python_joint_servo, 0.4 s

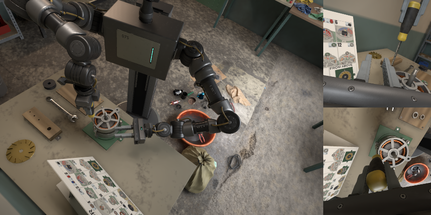R joints 128 9 -111 99 -69 35 75, 492 -68 293, 0 1 -100, -97 -25 0, 29. L joints 72 47 -110 120 27 -3 -117, 510 57 197, 43 -90 1, -90 -43 0, 24. Torso joints 725. Base. Camera 858 215 973, -58 -1 -81, -27 95 18
right.servo_j([2.228, 0.152, -1.931, 1.723, -1.207, 0.608, 1.314])
right.gripper.move(0.029)
left.servo_j([1.250, 0.828, -1.924, 2.089, 0.463, -0.056, -2.047])
left.gripper.move(0.024)
torso.move(0.725)
base.move(0.000, 0.000, 0.000)

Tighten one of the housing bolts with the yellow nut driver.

right.servo_j([2.225, 0.152, -1.920, 1.727, -1.221, 0.597, 2.299])
right.gripper.move(0.000)
left.servo_j([1.249, 0.828, -1.925, 2.090, 0.464, -0.056, -2.049])
